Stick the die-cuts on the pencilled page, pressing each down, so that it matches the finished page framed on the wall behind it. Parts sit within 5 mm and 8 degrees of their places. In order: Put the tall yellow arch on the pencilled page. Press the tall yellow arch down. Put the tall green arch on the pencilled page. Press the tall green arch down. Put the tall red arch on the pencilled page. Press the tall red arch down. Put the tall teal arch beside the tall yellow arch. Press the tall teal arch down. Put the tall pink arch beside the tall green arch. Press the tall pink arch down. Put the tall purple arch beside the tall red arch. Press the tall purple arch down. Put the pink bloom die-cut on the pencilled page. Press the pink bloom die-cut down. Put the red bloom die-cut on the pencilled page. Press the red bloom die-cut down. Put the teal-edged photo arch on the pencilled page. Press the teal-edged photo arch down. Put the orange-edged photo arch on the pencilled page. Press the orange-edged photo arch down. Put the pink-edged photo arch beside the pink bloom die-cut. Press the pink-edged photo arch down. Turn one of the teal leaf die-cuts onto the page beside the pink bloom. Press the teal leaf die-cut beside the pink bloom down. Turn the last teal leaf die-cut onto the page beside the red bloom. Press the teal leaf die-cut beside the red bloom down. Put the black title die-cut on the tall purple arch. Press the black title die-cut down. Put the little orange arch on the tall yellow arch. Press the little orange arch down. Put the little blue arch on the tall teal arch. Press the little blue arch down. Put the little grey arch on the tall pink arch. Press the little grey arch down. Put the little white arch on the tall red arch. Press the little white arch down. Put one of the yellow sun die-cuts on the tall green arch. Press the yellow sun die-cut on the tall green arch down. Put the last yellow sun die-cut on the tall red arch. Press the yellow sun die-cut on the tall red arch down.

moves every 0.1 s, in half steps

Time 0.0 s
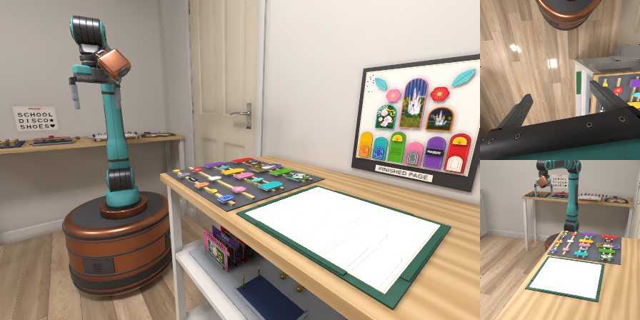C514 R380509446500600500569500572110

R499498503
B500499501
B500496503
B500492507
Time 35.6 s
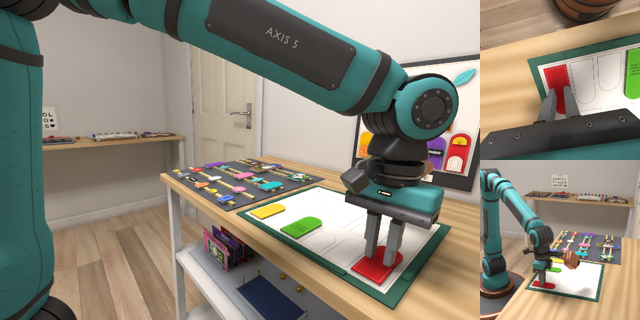C514 R556566330500600500438500578016

R511506507
R503510501
R499510498
R497508499
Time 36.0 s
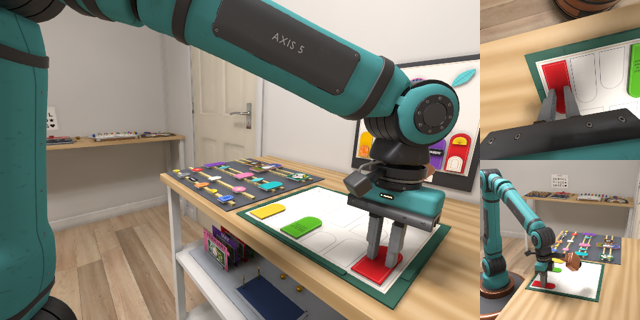C514 R557568331500600500438500578016

hold
hold
R497488499
R497474502500504500500
R490468519500516500500
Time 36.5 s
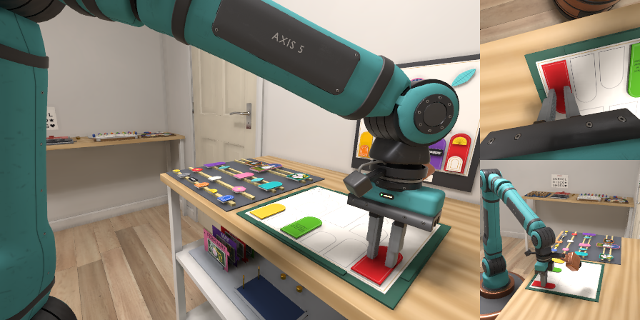C514 R557567331500600500438500579016

R482468541500532500540
R473476569500544500540
R466478589500548500540
R460478599500550500540
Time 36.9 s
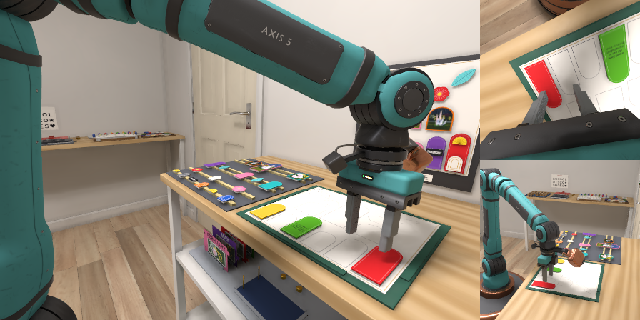C514 R553563340500600500456500590057

R458480603500550500535
R459482605502550499500
R459484605502550499500
R459486605502550499500
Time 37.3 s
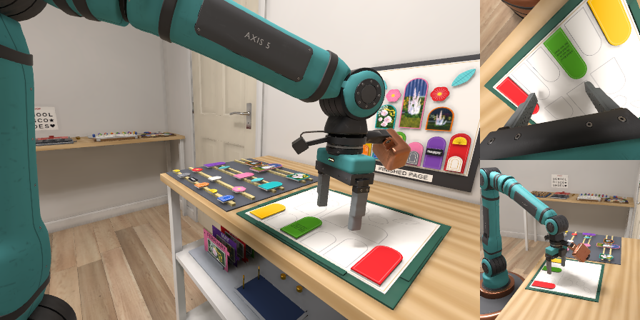C514 R547560357500600500483500598092

R459488605500550500500
R459490605500550500500
R459492605500550500500
R459492605502550499500
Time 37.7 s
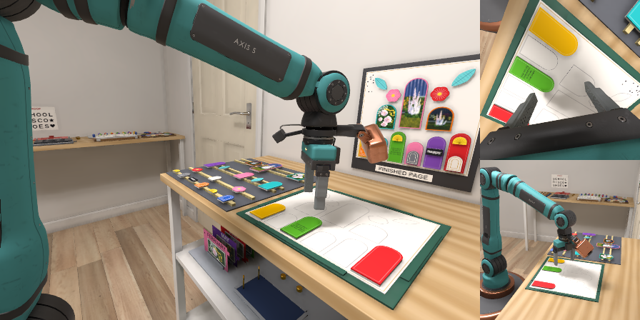C514 R541559374500600499511501599092

R459494605502550499500
R461496604502550499500
R461498604500550500500
R461500604501550502500
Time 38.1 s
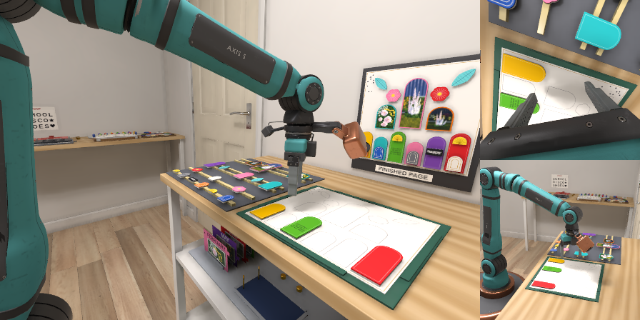C514 R534559391501600499539500592092

R459502605501550502500
R459504605503550501500
R460506602502550499500
R464506590500550500500
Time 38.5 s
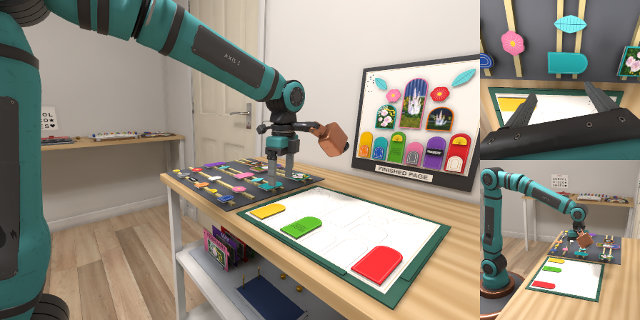C514 R528559409500600500563500577092

R470508573500548500500
R480506546501534502500
hold
hold
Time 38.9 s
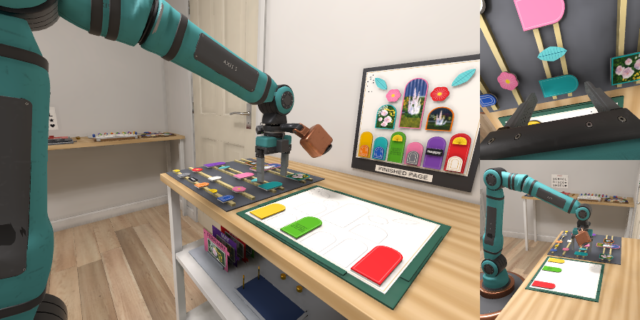C514 R525561418500600499578500562092

hold
hold
R499514498
R498530497499502498500
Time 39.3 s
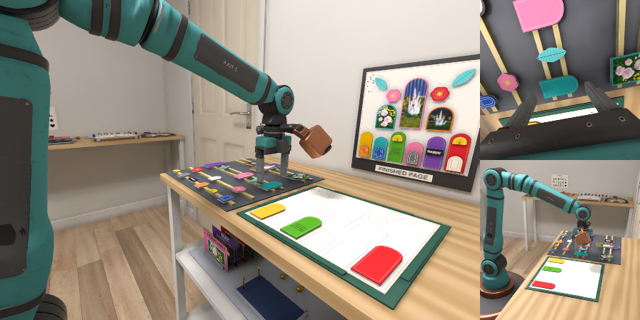C514 R525562418500600500579500561092

R498536497
R496530498
R497516499502500499500
hold
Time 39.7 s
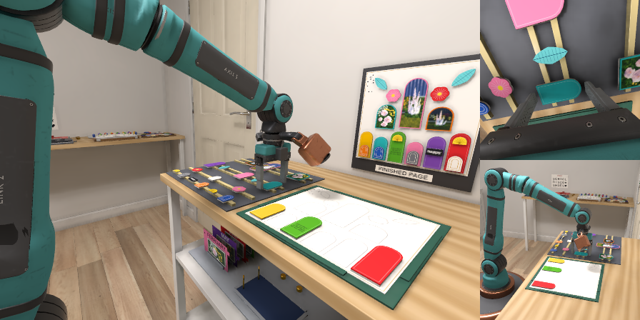C514 R525567418500600500579500561092

hold
R499496498500500500500
R499496498500500500483
hold
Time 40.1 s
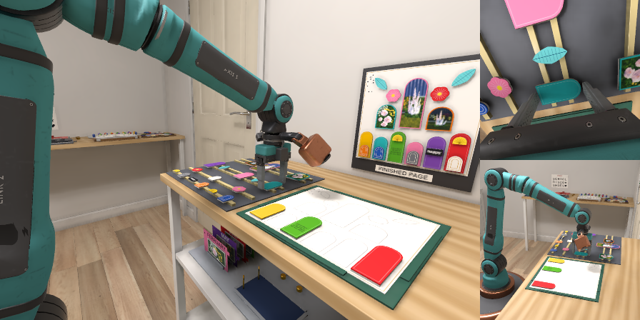C514 R525567418500600500579500561079

hold
hold
R497498499
R497498499500500500495
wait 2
R497484499
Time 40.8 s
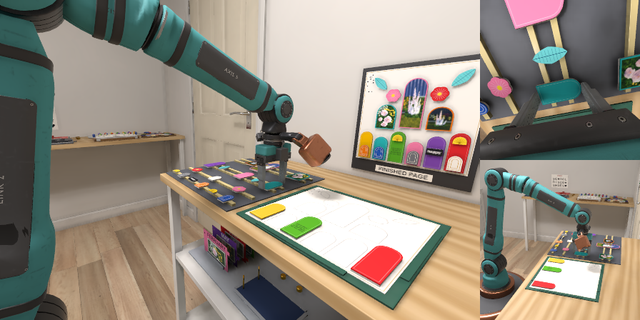C514 R525567418500600500579500561079

R497472495
R496462470
R496462438
R496468398
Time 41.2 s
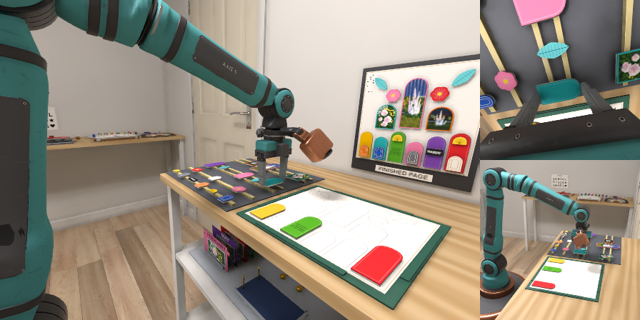C514 R525563415500600500579500561079

R495472371
R496482357
R494490351
R496502350
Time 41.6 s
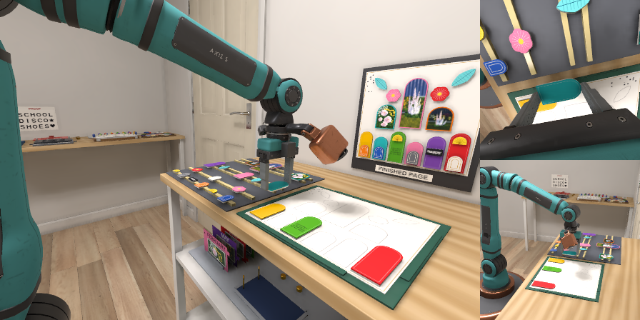C514 R524559393500600501579500561079

R495512352
R495522369
R494524395
R496518433497498499500
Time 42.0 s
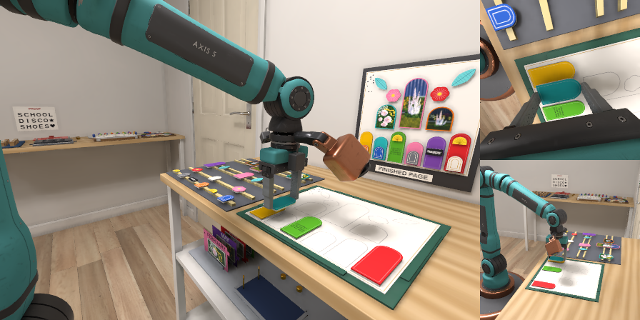C514 R524562371500600501579500561079

hold
hold
hold
hold
R499510498
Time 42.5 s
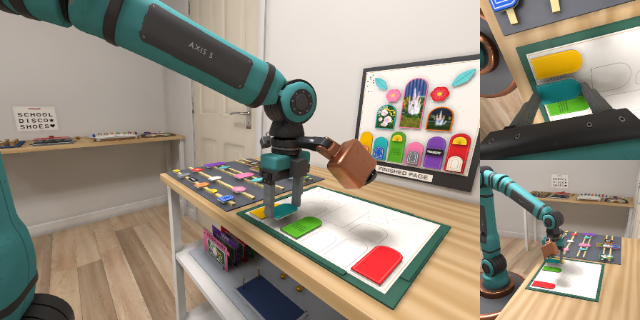C514 R524564367500600500579500562079

R500520496
R500528496
R498524497
hold
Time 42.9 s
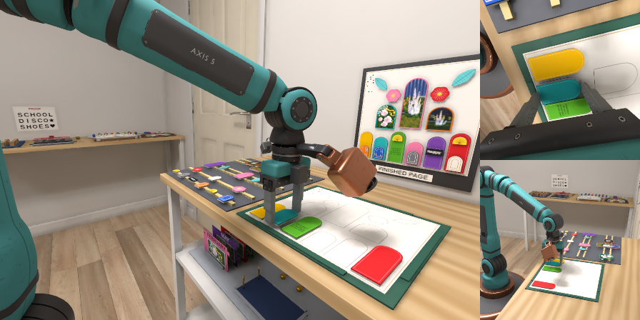C514 R524568367500600500579500561079

R499506498502502499510
R499500498502502499507
R499498498
R497496499500500500500
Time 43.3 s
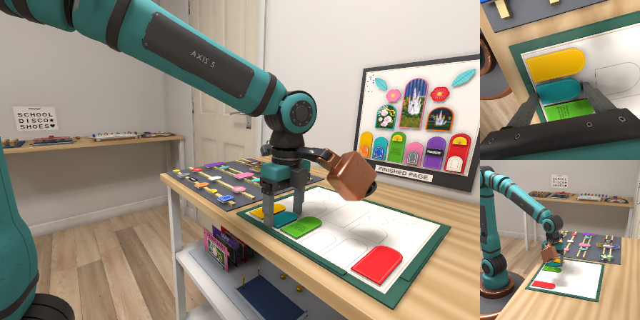C514 R524569367500600500579500561086

hold
R497488499
R497482499
R499480498
R498486501500500500460
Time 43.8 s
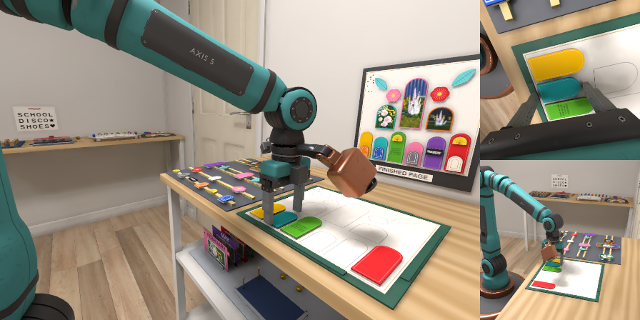C514 R524567367500600500579500561086

R498494501500500500460
R498500501500500500460
R497504499
R497508499
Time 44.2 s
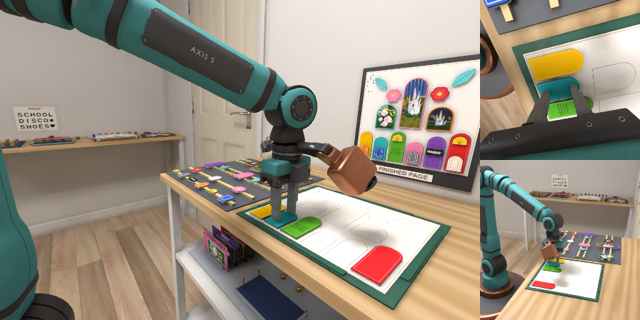C514 R524567367500600500579500561040

R497510499
R497510499
R499506498
hold
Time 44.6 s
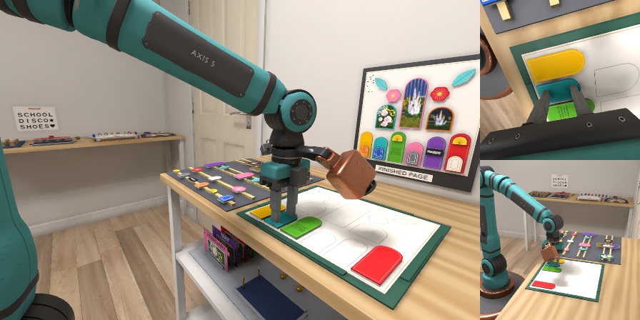C514 R524568367500600500579500561040

hold
R499488498
R497474502
R491466524
R484466553500500500540
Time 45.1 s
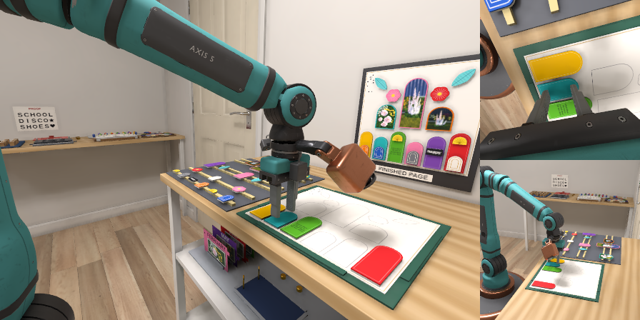C514 R523565369500600500579500561040

R477470587500500500540
R470472612500500500540
R467474626500500500525
R464478629
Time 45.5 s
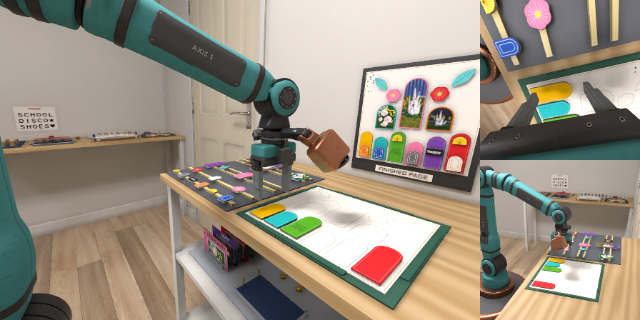C514 R519561386500600499579500561086

R463482632
R463486632
R463490632
R465492631
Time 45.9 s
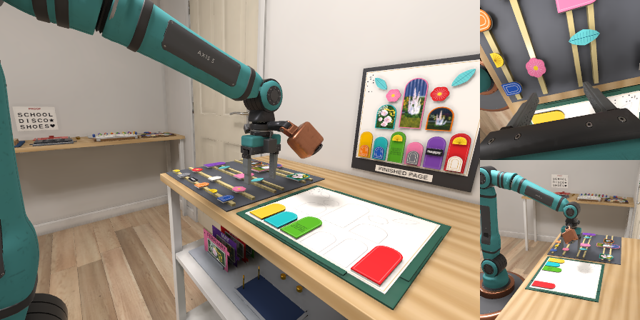C514 R513559408500600499579500561086

R465496631
R466498633
R464504634
R465506631
